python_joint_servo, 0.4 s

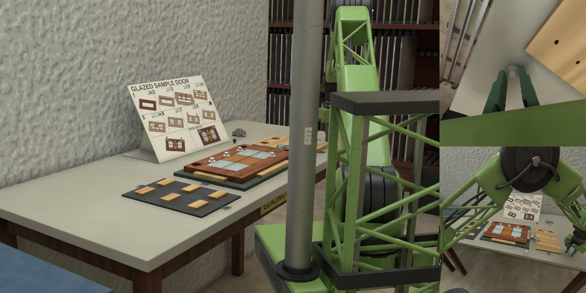R joints 18 51 81 0 49 -23, 956 -283 0, 0 0 -100, -9 100 0, 23. Torso joints 558. Base. Camera -949 508 497, 95 -17 -25, -17 -99 0
arm.servo_j([0.306, 0.882, 1.406, 0.004, 0.852, -0.395])
arm.gripper.move(0.023)
torso.move(0.558)
base.move(0.000, 0.000, 0.000)

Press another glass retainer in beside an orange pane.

arm.servo_j([0.306, 0.885, 1.400, 0.003, 0.864, -0.394])
arm.gripper.move(0.000)
